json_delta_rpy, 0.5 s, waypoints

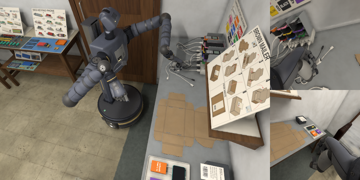R 419 -399 1040, 24 24 -94, 71 -70 0, 13, tips 17 28 106, 17 67 108, 6 43 74, -10 40 66, -22 39 60. L 577 117 860, 18 -20 -96, -76 -65 0, 0, tips 15 -37 107, 19 -50 108, 7 -45 63, -10 -44 55, -22 -42 50. Base. Camera 768 -862 1804, -34 54 -77, 88 46 -6

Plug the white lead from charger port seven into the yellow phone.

{"right": {"position": {"x": -0.2, "y": 0.1, "z": 0.2}, "grip": 0.14, "thumb": {"thumb_x": 0.1, "thumb_y": -0.5, "thumb_z": -0.3}, "index": {"index_x": 0.0, "index_y": 0.7, "index_z": -0.7}, "middle": {"middle_x": 0.0, "middle_y": 0.0, "middle_z": 0.1}, "ring": {"ring_x": -0.1, "ring_y": 0.0, "ring_z": -0.1}, "little": {"little_x": 0.3, "little_y": 0.0, "little_z": 0.1}}, "left": {"position": {"x": 16.6, "y": -49.8, "z": -46.1}, "rotation": {"roll": 1.1, "pitch": 0.7, "yaw": -14.6}, "thumb": {"thumb_x": 4.0, "thumb_y": -16.0, "thumb_z": -9.0}, "index": {"index_x": 3.1, "index_y": 14.0, "index_z": -11.0}, "middle": {"middle_x": 0.0, "middle_y": 0.1, "middle_z": 0.5}, "ring": {"ring_x": -0.1, "ring_y": -0.2, "ring_z": -0.2}, "little": {"little_x": 0.5, "little_y": 0.5, "little_z": 0.5}}, "base": {"forward": 0.1, "left": 0.0, "turn_left": 0.0}}
